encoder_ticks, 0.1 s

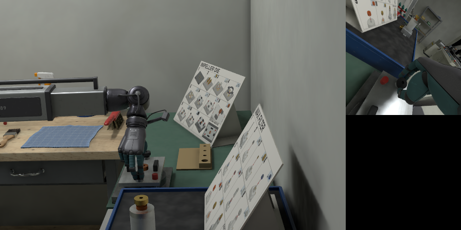R joints 31 89 143 -36 -96 101, 519 -414 989, 1 -1 -100, -69 -73 0, 25, tips 10 28 121, 25 67 123, 6 70 123, -8 29 65, -17 31 57. Torso joints 700. Base. Camera -135 -1651 1573, 51 81 -28, 84 -54 -4
2401,3061,143,1633,956,3197,25,10,28,121,25,67,123,6,70,123,-8,29,65,-17,31,57,700,0,0,2048

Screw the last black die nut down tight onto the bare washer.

2401,3061,143,1634,955,3197,38,13,21,121,24,75,123,6,76,123,-9,29,68,-17,30,62,700,0,0,2048
